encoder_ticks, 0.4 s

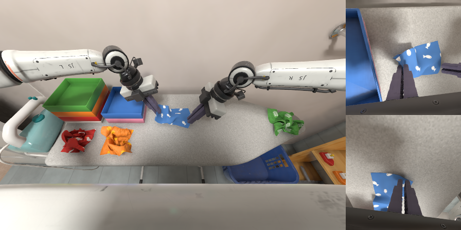R joints 97 44 -111 111 -77 50 -31, 421 -80 912, 0 44 -90, -100 0 1, 6. L joints 92 38 -100 101 -79 62 -121, 460 70 926, 0 -36 -93, 0 -93 36, 3. Torso joints 386. Base. Head 0 55. Camera 143 0 1344, 57 0 -82, 0 -100 0
3150,2554,786,3306,1172,2621,1692,6,3096,2481,905,3197,1144,2756,676,3,386,0,0,2048,2049,2673

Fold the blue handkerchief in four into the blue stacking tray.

3168,2564,798,3304,1189,2650,1680,30,3094,2482,905,3197,1143,2755,676,0,387,0,0,2048,2048,2672
